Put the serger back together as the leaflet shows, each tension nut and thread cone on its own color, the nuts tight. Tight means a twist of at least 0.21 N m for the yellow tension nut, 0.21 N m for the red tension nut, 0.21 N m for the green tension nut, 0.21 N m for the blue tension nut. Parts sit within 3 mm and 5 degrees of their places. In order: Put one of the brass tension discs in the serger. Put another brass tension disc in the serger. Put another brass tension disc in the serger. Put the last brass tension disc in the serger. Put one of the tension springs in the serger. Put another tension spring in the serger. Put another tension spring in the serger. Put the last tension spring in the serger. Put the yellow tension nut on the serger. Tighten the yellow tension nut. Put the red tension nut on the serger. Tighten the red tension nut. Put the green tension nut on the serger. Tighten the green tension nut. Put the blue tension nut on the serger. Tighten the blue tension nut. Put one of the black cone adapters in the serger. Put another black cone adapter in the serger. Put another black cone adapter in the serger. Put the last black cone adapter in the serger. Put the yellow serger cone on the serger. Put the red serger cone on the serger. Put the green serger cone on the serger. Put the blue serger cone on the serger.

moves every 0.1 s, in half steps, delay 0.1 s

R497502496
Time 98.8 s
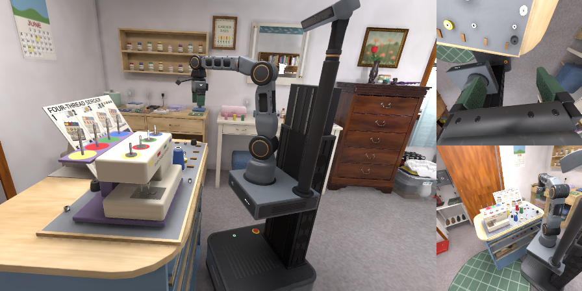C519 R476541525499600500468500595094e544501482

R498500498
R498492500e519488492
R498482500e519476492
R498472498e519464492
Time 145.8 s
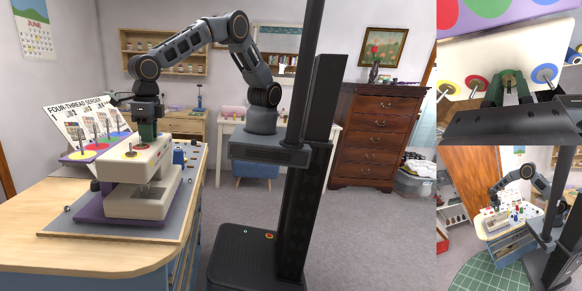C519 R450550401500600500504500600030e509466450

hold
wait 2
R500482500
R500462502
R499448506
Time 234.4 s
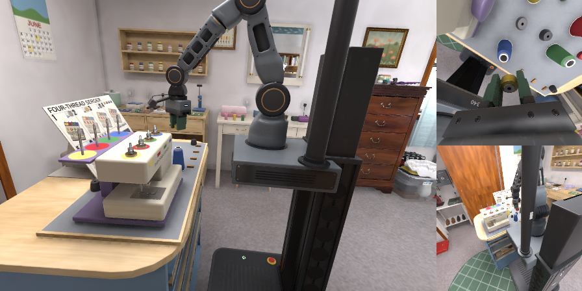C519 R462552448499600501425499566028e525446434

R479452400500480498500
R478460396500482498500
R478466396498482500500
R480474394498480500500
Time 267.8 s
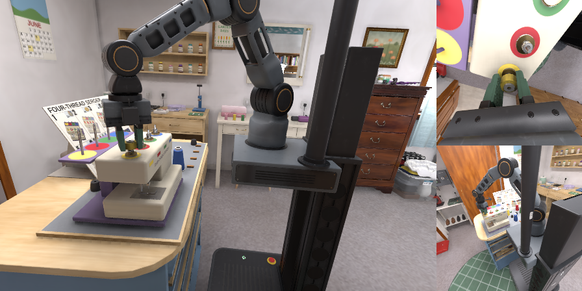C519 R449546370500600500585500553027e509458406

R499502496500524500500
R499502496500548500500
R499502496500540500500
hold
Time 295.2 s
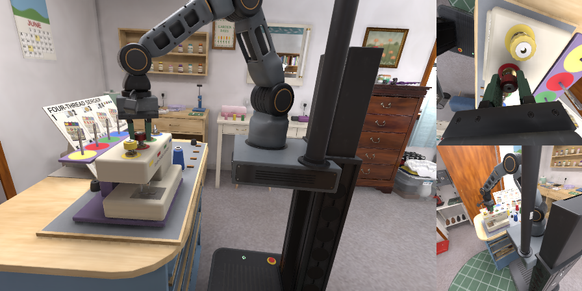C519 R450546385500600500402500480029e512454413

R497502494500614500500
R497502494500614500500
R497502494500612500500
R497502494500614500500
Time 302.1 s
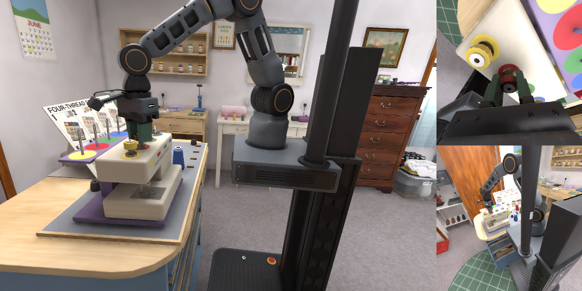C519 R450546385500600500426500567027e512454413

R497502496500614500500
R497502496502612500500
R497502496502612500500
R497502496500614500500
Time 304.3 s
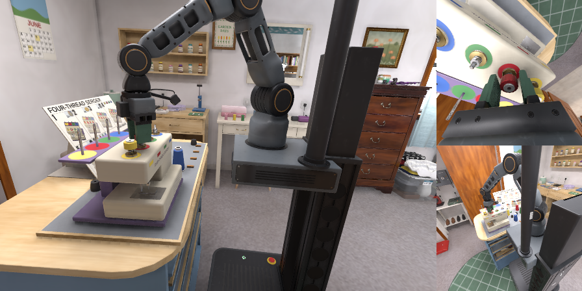C519 R450546385500600500567500426037e512454413

R499502496502408500500
R497502496500388500500
R498504498500388498500
R498504498500386498500
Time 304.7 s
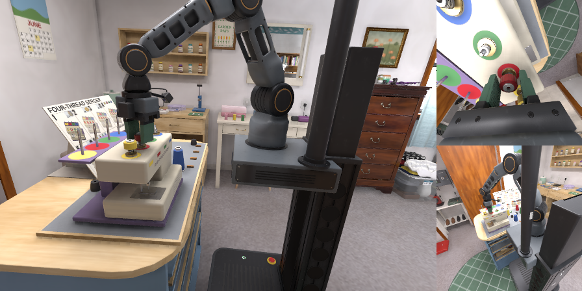C519 R450546385500600500598500479037e512454413

R497502496500386500500
R497502496500386500500
R497502496500386500500
R497502496500386498500
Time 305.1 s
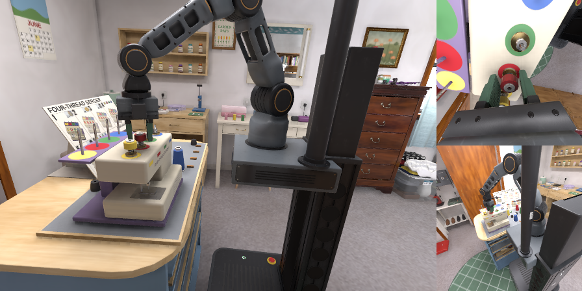C519 R450546385500600500582500558037e512454413

R497502496500386498500
R498502498500386500500
R498504498500386500500
R500502498500386500500
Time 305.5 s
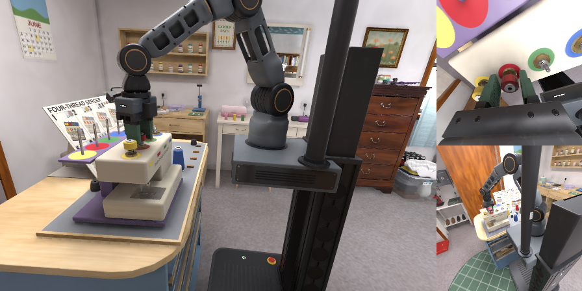C519 R450546385500600500512500599037e512454413

R497502496500386500500
R497502496500386500500
R497504496502386500500
R497504496502386500500
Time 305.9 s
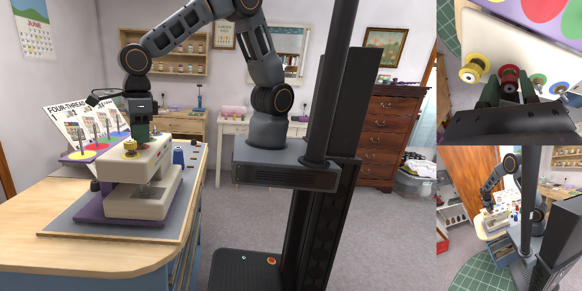C519 R450546385500600500435500576037e512454413

R497502496500386500500
R500502498500386498500
R500502498500388498500
R497502496500388500500
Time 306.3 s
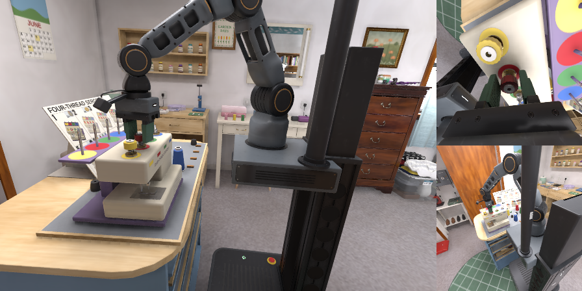C519 R450546385500600500400500503037e512454413

R497502496500386500500
R497502496500386500500
R497502496500386500500
R497502496500386500500
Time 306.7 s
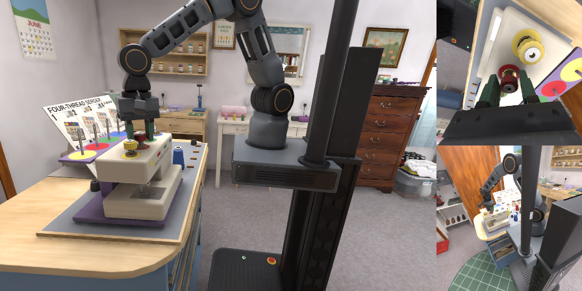C519 R450546385500600500430500429037e512454413

R498502498500386500500
R498502498500386500500
R498504498500394500479
R497504496500428500500
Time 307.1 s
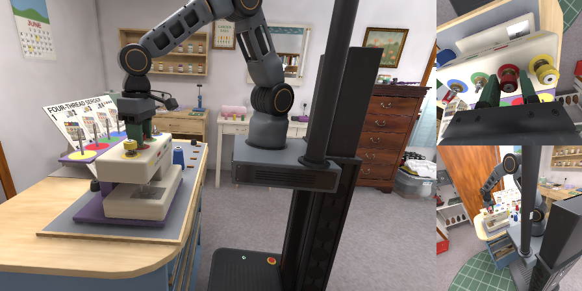C519 R450546385500600500505500400037e512454413

R499502496500466500500
R497502496500488500500
hold
hold
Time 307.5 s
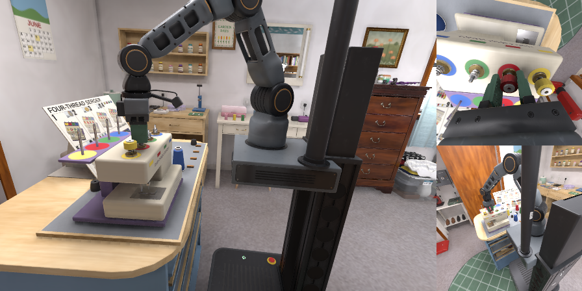C519 R450546385500600500529500404028e512454413

hold
hold
R499502496500548500500
R499502496500594500500
R499502496500612500500
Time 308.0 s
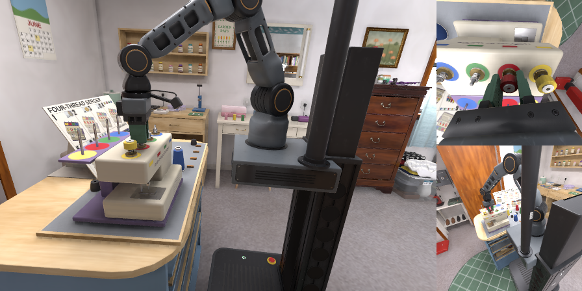C519 R450546385499600500497500400028e512454413

R499502496500614500500
R499502496500616500500
R499502494500616500500
R499502494500616500500
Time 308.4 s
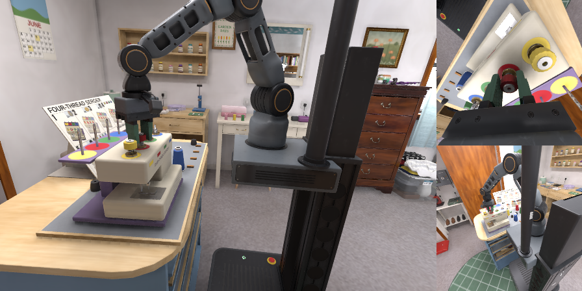C519 R450546385499600500432500427028e512454413

R499502494500616500500
R499502494500616500500
R499502494500616500500
R497502494500616500500
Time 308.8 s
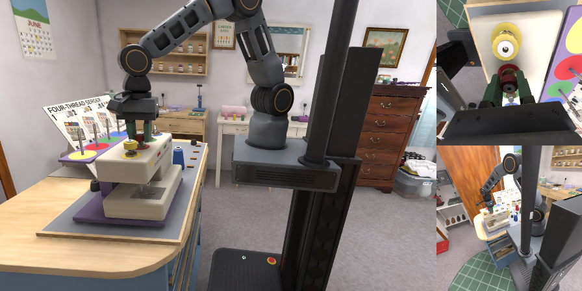C519 R450546385500600500400500501028e512454413

R497502494500616500500
R497502494500616500500
R497502494500616500500
R497502494500616500500
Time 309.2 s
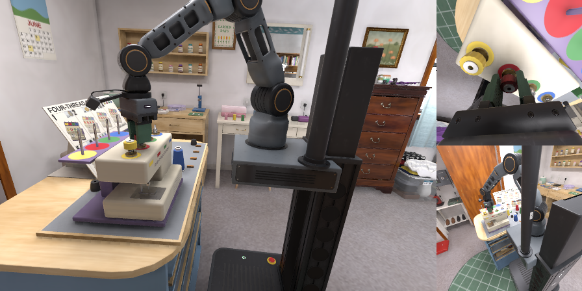C519 R450546385500600500442500581028e512454413

R497502494500616500500
R497502494500616500500
R497502494500616500500
R497502494500616500500
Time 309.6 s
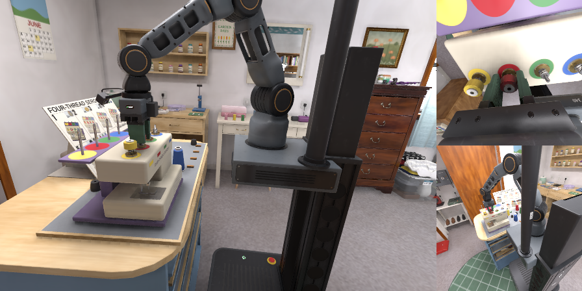C519 R450547385500600500512500599028e512454413

R497502494500616500500
R497502496500614502500
R497502496502616502500
R497502496502616500500
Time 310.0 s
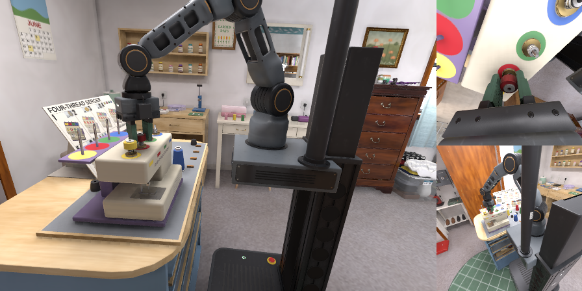C519 R450547385500600500581500558028e512454413

R497502496500616500500
R497502496500614500500
R497502496500612500500
R497502496500584500500
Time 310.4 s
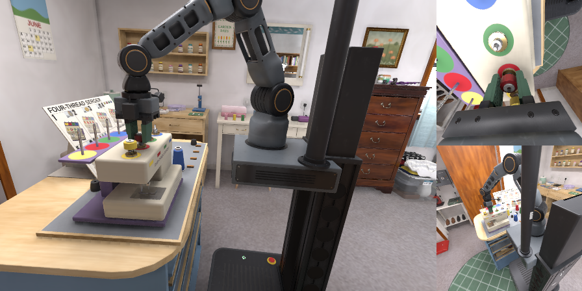C519 R450547385500600500595500469027e512454413

R501502496500482500500
hold
hold
hold
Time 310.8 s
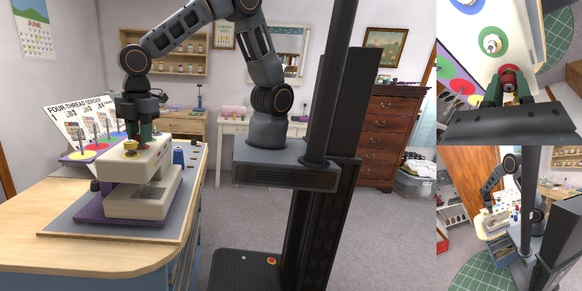C519 R450547385500600500597500476027e512454413

hold
R499502496500526500500
R499502496500548500500
R499502496500540500500
hold
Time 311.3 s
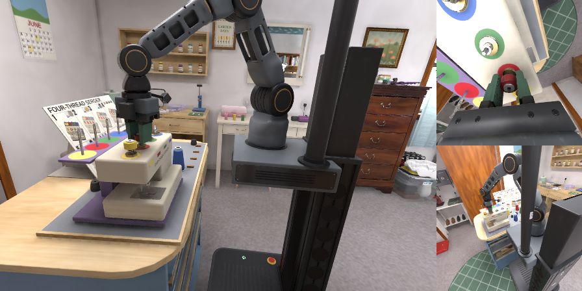C519 R450547385500600500591500457027e512454413

hold
hold
R501502496500502500511
hold
hold
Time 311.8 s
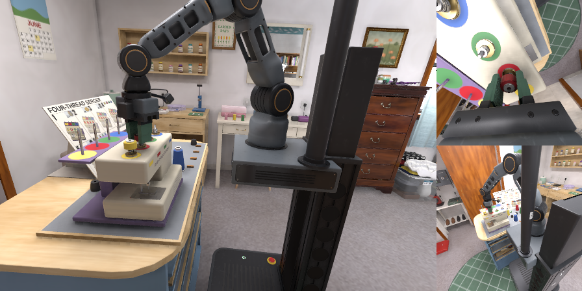C519 R450547385500600500589500455027e512454413

hold
hold
hold
hold
hold
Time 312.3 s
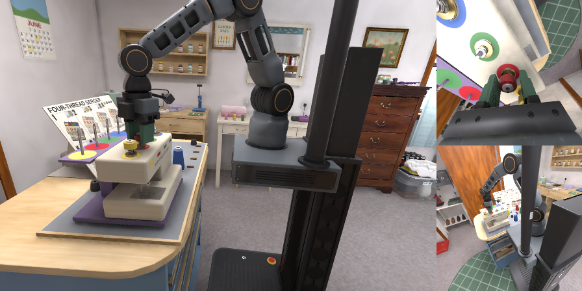C519 R450546385500600500589500454038e512454413

R498488498
R498474498
R494464501
R490462510502498500506
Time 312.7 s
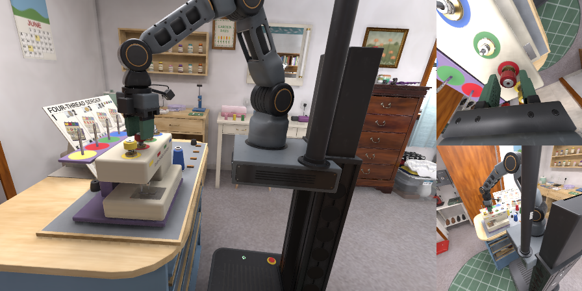C519 R450543385500600500589500454038e513453414

R480464532502488500500
R470466555500476500500
R461472573500460498500
R458480579500446498500
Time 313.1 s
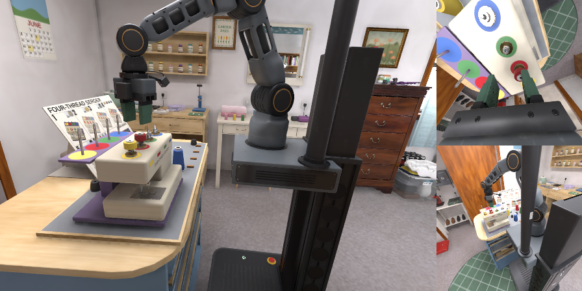C519 R444534396500600500595500470044e515451419

R458486579500438500500
R458490579500436500500
R458498577502436500500
R458506577502436500500
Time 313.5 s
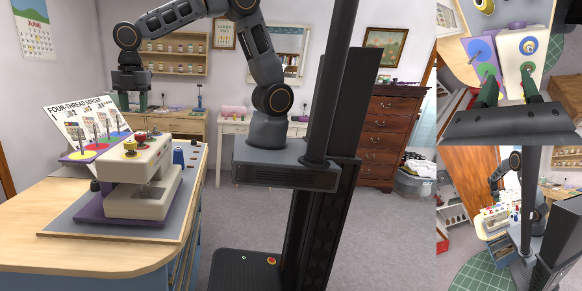C519 R436531413500600500599500515044e511452424

R460514577502436500500
R461522575500436500500
R461530573500436500500
R463536572500436500500
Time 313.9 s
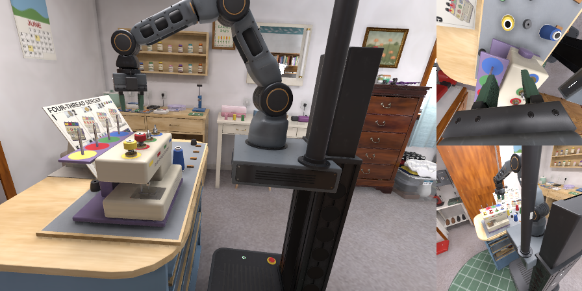C519 R429534428500600500585500553044e507454428

R464540570500436500500
R466546566500436502500
R465552562502436502500
R468558559502436500500
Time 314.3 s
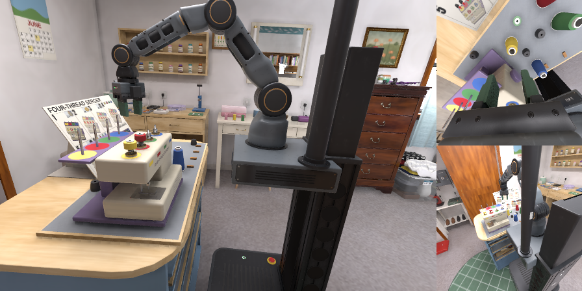C519 R421543443500600499552500586044e499460433

R471566552500436500500
R474572548500438500500
R479576541500436502500
R482582534500436502500
